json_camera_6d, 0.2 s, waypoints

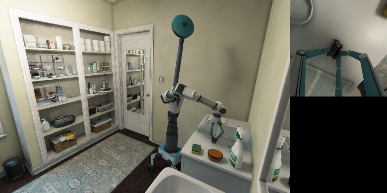R 599 362 1221, -3 96 28, -82 -19 54, 18, tips 0 -33 199, 6 4 200, -6 4 200. Base. Camera 703, 0 -97 -26
{"arm": {"position": [0.599, 0.362, 1.221], "rotation": [-0.575, 0.215, -0.789, -0.817, -0.189, 0.544], "gripper": 0.018, "thumb": [0.000, -0.033, 0.199], "index": [0.006, 0.004, 0.200], "middle": [-0.006, 0.004, 0.200]}, "base": [0.000, 0.000, 0.000]}

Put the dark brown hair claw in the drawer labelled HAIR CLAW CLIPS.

{"arm": {"position": [0.599, 0.362, 1.221], "rotation": [-0.575, 0.215, -0.789, -0.817, -0.189, 0.544], "gripper": 0.014, "thumb": [0.000, -0.028, 0.200], "index": [0.005, 0.003, 0.200], "middle": [-0.005, 0.003, 0.199]}, "base": [0.000, 0.000, 0.000]}
